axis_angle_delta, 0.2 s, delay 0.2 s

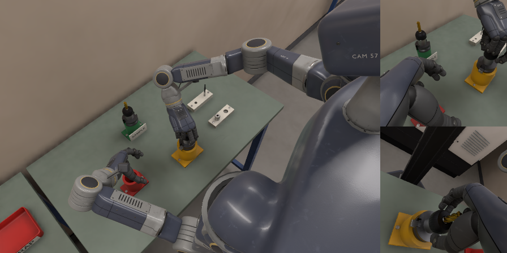R 442 -19 146, 0 1 -100, -97 26 0, 45, tips 15 17 124, 23 77 125, 6 77 125, -10 40 66, -22 40 59. L 444 194 182, -28 -50 -82, -87 50 -1, 81, tips 15 1 124, 23 -95 126, 6 -94 126, -10 -41 66, -22 -39 59. Base. Camera 56 350 962, 40 -40 -82, -72 -69 -1

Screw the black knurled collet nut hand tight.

right position: 0.0 0.0 0.0; rotation: -0.02 -0.01 1.00 40.7; gripper: 3.7; thumb: 0.0 0.5 0.0; index: 0.0 -0.4 0.0; middle: 0.0 -0.4 0.0; ring: 0.0 0.0 0.0; little: 0.1 -0.1 0.1
left position: 0.0 0.0 0.0; gripper: 8.1; thumb: 0.0 0.0 0.0; index: 0.0 -0.1 0.0; middle: 0.0 0.0 0.0; ring: 0.0 0.0 0.0; little: 0.0 0.0 0.0
base: 0.0 0.0 0.0
